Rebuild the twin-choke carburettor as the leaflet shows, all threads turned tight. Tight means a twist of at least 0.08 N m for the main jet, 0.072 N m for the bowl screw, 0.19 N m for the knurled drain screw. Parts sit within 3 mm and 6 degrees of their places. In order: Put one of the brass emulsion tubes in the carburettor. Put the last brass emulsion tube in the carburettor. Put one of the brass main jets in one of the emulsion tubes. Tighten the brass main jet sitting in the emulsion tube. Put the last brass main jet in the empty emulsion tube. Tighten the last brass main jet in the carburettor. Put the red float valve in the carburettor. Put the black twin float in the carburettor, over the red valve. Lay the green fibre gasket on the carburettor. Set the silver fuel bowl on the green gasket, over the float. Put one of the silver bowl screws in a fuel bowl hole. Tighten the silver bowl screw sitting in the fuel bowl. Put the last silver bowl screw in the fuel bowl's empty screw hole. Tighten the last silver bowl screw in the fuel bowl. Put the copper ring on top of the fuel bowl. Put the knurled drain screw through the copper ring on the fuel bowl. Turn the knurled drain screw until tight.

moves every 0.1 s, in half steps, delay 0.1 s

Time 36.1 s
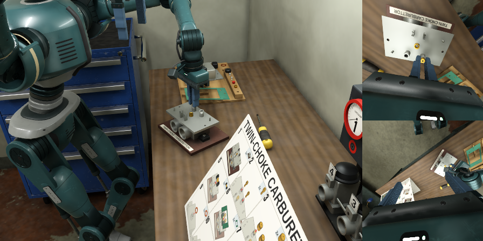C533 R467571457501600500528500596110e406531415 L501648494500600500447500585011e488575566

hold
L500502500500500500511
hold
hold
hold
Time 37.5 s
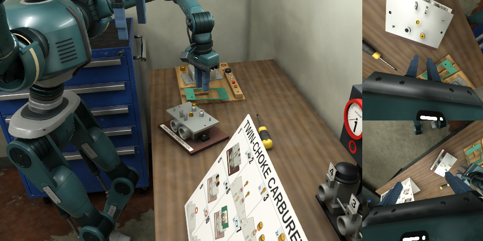C533 R467571457501600500528500596110e406530415 L511639506499600500437499578022e487570574

L561524580500476500500
L561524580500476500500
L561524580500476500500
L559522580500478500500
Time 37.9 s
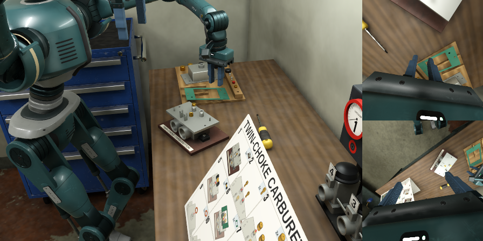C533 R467571457501600500528500596110e406531415 L524644522499600500425500566026e487574585

L561522580502478498500
L559524578502478498500
L557524574500478500500
L552526567500482500500
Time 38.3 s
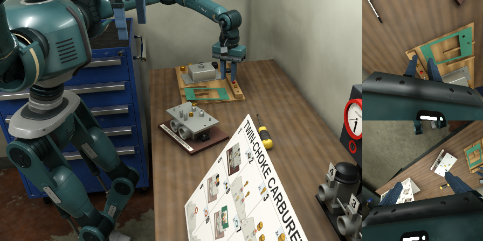C533 R467571457501600500528500596110e406531415 L537649539500600500415499552026e486578592

L542530557500484500500
L526532532500490498500
L511530513
L502520502
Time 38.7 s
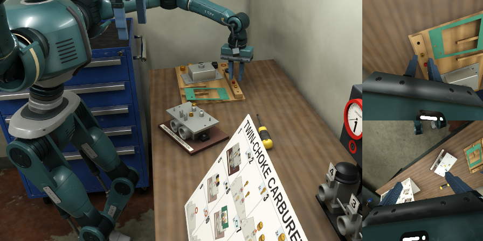C533 R467571457501600500528500596110e406531415 L545656549500600500410500543026e486583593

hold
hold
L500500500
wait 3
L500514500
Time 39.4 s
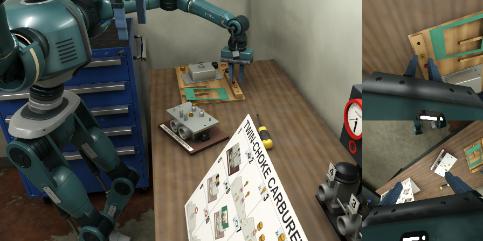C533 R467571457501600500528500596110e406531415 L545657549500600500410500544026e486584593

L500526502e502506494
L500530502
L500524500
hold
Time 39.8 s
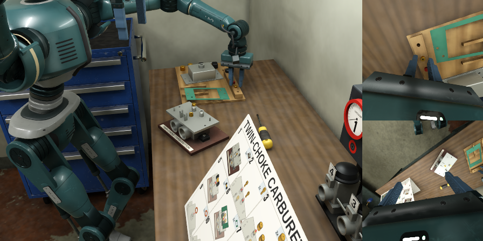C533 R467571457500600500528500596110e406531415 L545662549500600500410500544026e486585592

L500504500
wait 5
L500500500500500500495
hold
L500500500500500500495
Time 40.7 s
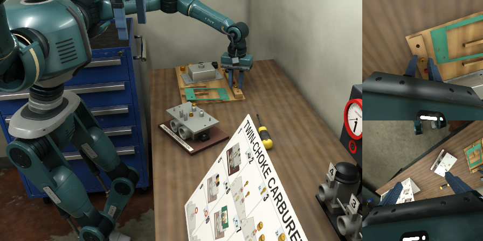C533 R467571457501600500528500596110e406531415 L545663549500600500410500544023e486586592

hold
L500500500500500500495
hold
L500500500500500500496
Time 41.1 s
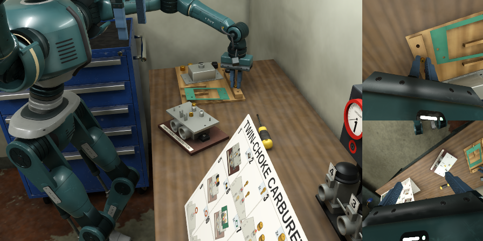C533 R467571457501600500528500596110e406531415 L545663549500600500410500544013e486586592

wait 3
L500500500500500500497
hold
hold
L500472500
L498442496
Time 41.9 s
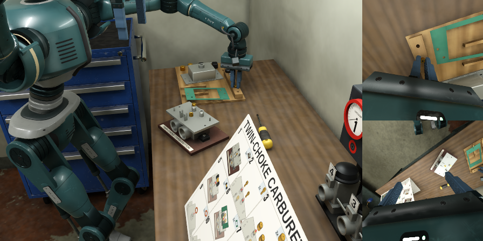C533 R467571457501600500528500596110e406531415 L545663549500600500410500544011e486586592

L489420477500506500500
L475422456500512502500
L462440429500520500500
L451466415500524500500
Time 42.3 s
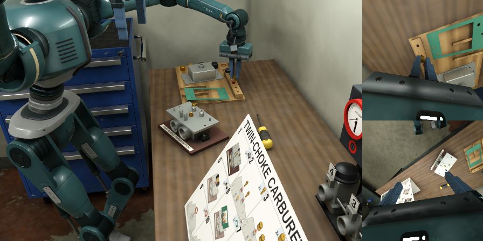C533 R467571457500600500528500596110e406531415 L543649545500600500412500548011e486579592

L446478406500526500500
L446480404500524500500e507480456
L446484404500524502500e507480446
L448484408500522502500
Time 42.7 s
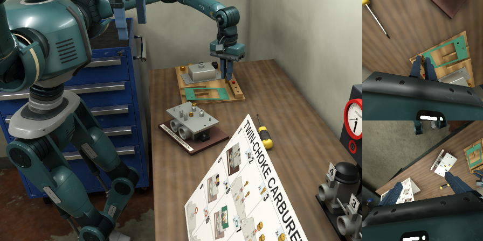C533 R467571457500600500528500596110e406531415 L531643526500600500422500563011e487575586

L448482408500522500500
L446482406500520500500
L446484404500520500500
L446484406498522500500
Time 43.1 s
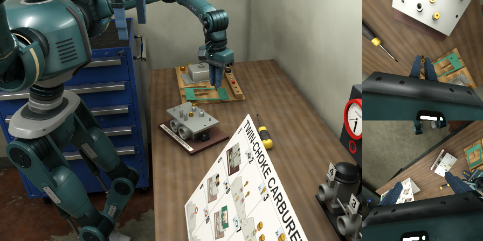C533 R467571457500600500528500596110e406530415 L520639506500600501433499574011e488572573

L452490413498520500500
L459500427500516500500
L473516452500510500500
L489526477
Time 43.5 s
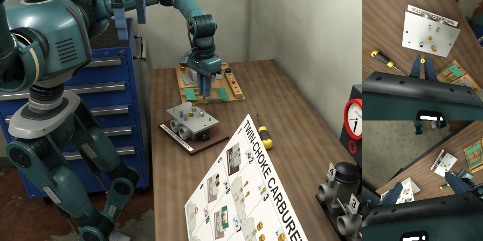C533 R467571457500600500528500596110e406530415 L509637488500600500445500583011e487572559

L498520494500502500500
hold
hold
hold
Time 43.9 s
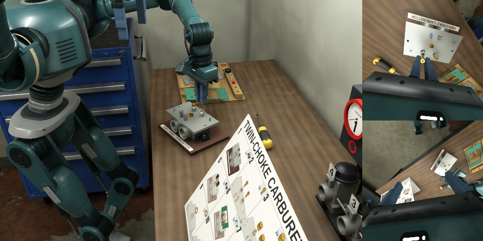C533 R467571457501600500528500596110e406530415 L507641485500600501447500585011e487574556

L500500502
hold
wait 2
L500512500
L500524502
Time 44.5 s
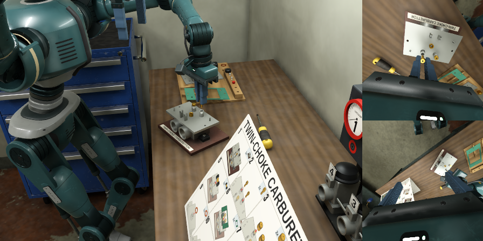C533 R467571457501600500528500596110e406530415 L507641485500600500447500585011e487574556

L500530502
L500524502
L500522500
L500520500
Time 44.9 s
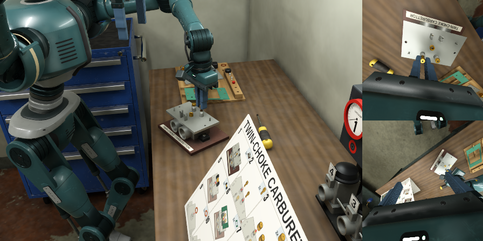C533 R467571457501600500528500596110e406530415 L507646485500600500447500585011e487577556

L500514500
hold
hold
L500502500500500500511
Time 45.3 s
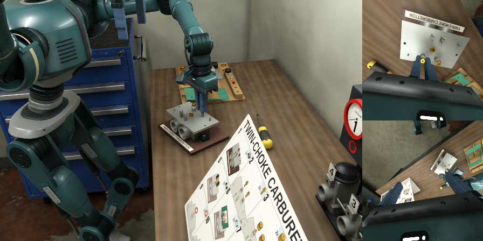C533 R467571457501600500528500596110e406530415 L507648485500600500447500585011e487578556

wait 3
L500500500
hold
hold
L500474500e498482500
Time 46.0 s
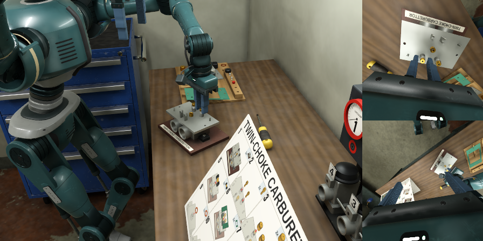C533 R467571457501600500528500596110e406530415 L507649485500600500447500585022e487578556

L499448508500498500500e497468510
L498442538500494500500e499460542
L497456570500488500500
L498480592500484502500
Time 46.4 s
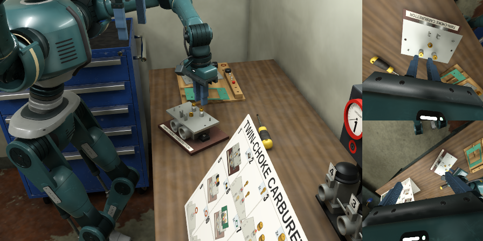C533 R467571457501600500528500596110e406531415 L507641488500600500445500584022e487572560

L495500602500482502500
L495510604500482500500
L495512604500482500500
L495512604500482500500
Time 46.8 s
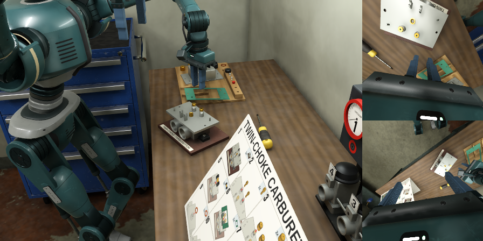C533 R467571457500600500528500596110e406531415 L506639509500600500435500576022e487570581

L495512606502482502514e472500594
L495512604502484502500e469502584
L495512604500484500500e462510586
L495512604500484500500e456516587
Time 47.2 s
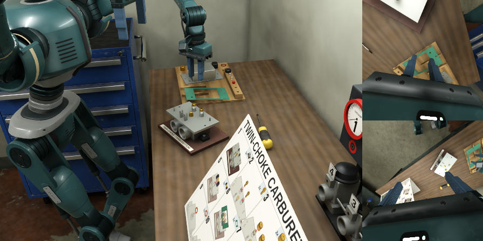C533 R467571457500600500528500596110e406530415 L506641532500600500426500567036e481570601

L495512604502482500500e451514583
L497510604502482500500
L495512604500484502500
L495512606500484502500
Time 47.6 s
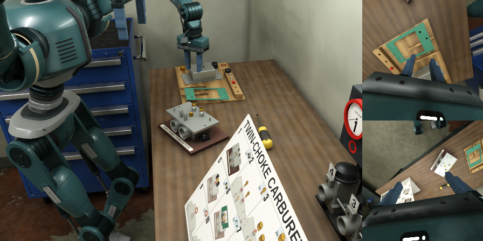C533 R467571457500600500528500596110e406531415 L505643554500600500418500557036e470574619

L495512606502484500500
L495512604502482500500
L495512604500482500500
L495512604500484500500
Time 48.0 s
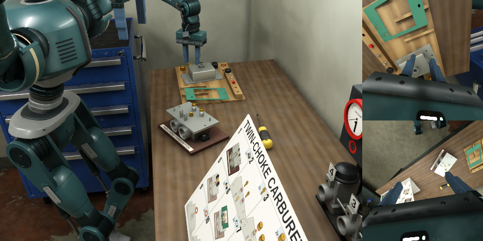C533 R467571457501600500528500596110e406531415 L504646576500600500411500546036e456580634

L495512604500484500500
L495514604502482502500
L496518598502484502500
L497532584500486500500
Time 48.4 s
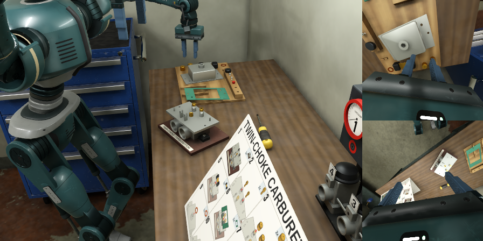C533 R467571457501600500528500596110e406531415 L504649599500600500406500535036e442586642

L496544562500490500500
L498544534
L499538510
L500522500502500498500
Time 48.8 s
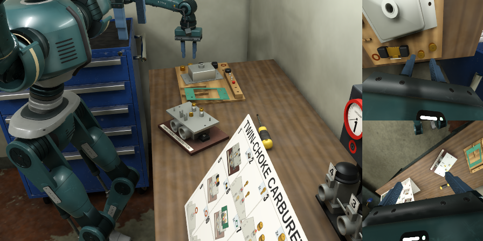C533 R467571457501600500528500596110e406531415 L503656613499600500404499527036e436589644

L500508500
hold
hold
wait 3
L504516500
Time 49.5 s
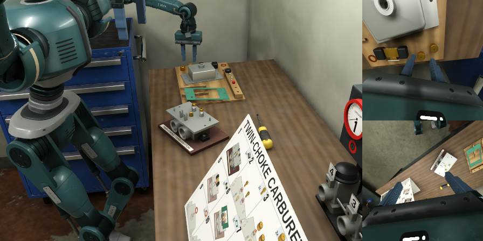C533 R467571457501600500528500596110e406531415 L503659613500600500404500527036e437589644

L508530503
L506536502
L502530500
L500518500
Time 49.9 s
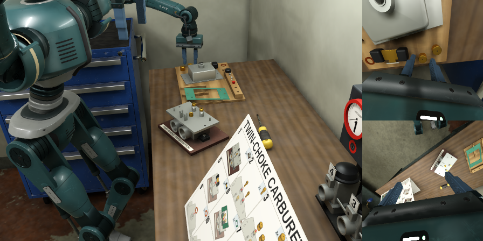C533 R467571457500600500528500596110e406531415 L505664613500600500404500527036e439589643

hold
hold
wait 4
L500500500500498500494
hold
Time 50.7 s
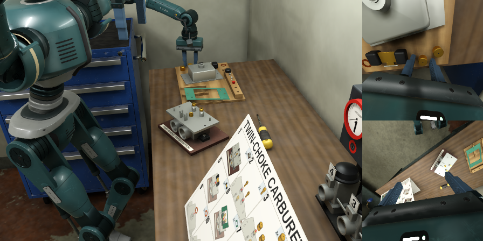C533 R467571457501600500528500596110e406531415 L504667613500600500404500527036e439589643

L500500500500500500494
hold
L500500500500500500494
hold
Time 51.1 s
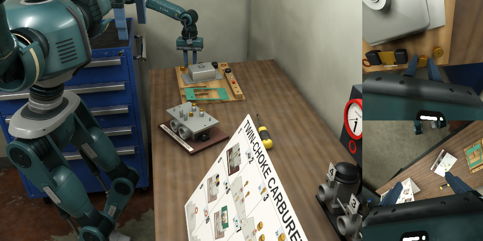C533 R467571457501600500528500596110e406531415 L504667613500600500404500527022e439589643

L500500500500500500494
hold
L500500500500500500494
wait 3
L500472500
L500444494500498500500
L500428470500488500500
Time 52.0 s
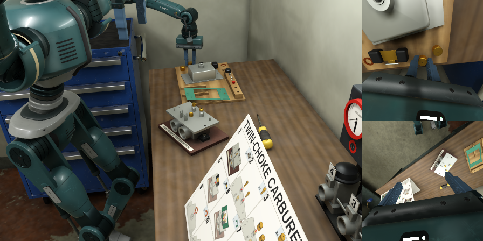C533 R467571457500600500528500596110e406531415 L505663613500600500404500527022e439589643

L500428444500476500500
L501442424500468500500
L499460416500464500500
L500472410500464500500
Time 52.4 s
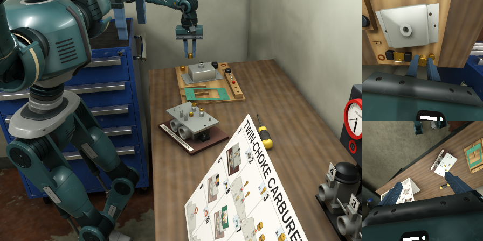C533 R467571457500600500528500596110e406531415 L504649600500600500400500508022e441587643

L500478404500462500500e556472470
L500482400500462500500e563466462
L501484396500464500500
L499486392500464500500
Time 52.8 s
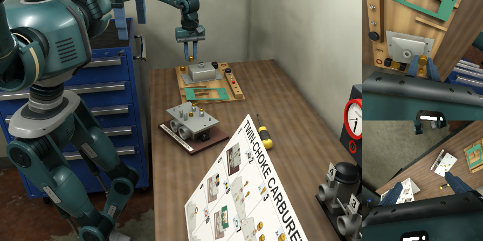C533 R467571457500600500528500596110e406530415 L504645579500600501402500481022e452582636

L499488390500464498500
L499490392500464498500
L501488394498464498500
L501488392498464500500e559474420
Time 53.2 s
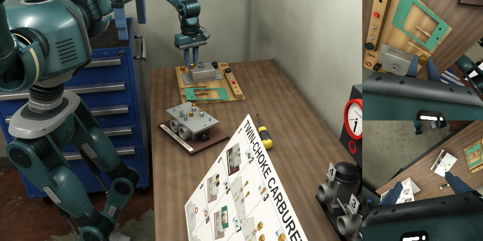C533 R467571457501600500528500596110e406530415 L503642553500600500412500453022e470576620

L499488390500464500500e556472413
L499488392500464498500e548476413
L499488394498464498500
L499488394498464500500
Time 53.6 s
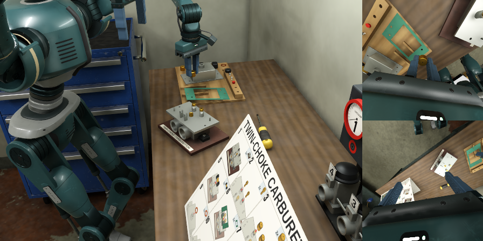C533 R467571457501600500528500596110e406530415 L503640533500600500425500434022e479571605

L499488390500464500500
L499488390500464498500
L499488392500464498500
L498496404498468498500e508492406
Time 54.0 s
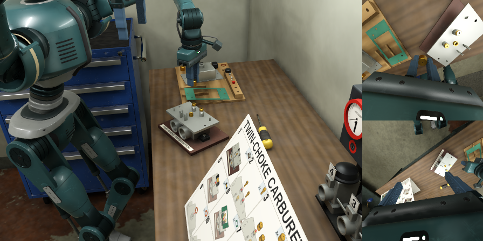C533 R467571457501600500528500596110e406531415 L502637509500600501445500416022e486569584

L499504418498472498500
L501516446498482500500
L501526478500492500500
L502522496
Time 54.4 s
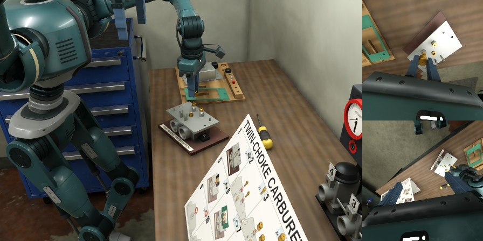C533 R467571457501600500528500596110e406531415 L502639494499600500460500408022e487569567

L500508500
hold
hold
hold
L500500500
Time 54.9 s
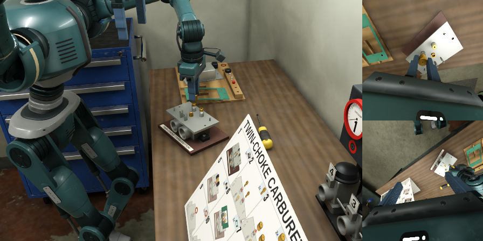C533 R467571457501600500528500596110e406531415 L502641494500600500461500408022e487570566

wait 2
L498510500
L496520500
L496524500
L500520498
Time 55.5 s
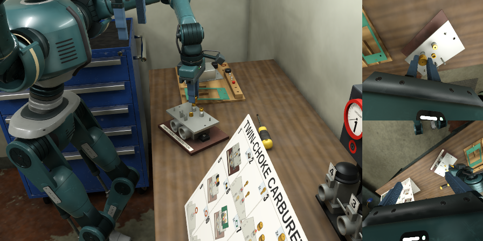C533 R467571457501600500528500596110e406531415 L501644494500600500461500408022e488571566

L500520500
L500518500
L500510500
hold
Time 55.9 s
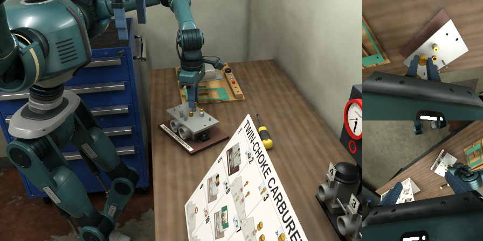C533 R467571457501600500528500596110e406531415 L501648494500600500461500408022e488574566

hold
L502502500
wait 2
L502504500500544500500
L502504500500588500500
L500504500500606502500
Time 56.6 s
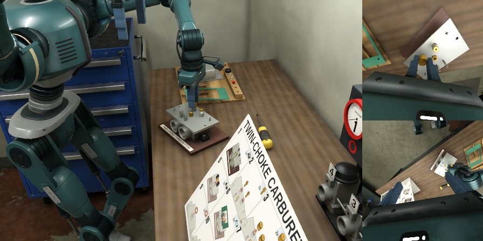C533 R467571457501600500528500596110e406531415 L501648494500600500450500413022e488574566

L500504500500608502500
L500504498500608502500
L500504498500610502500e500504502
L500504498500608502500
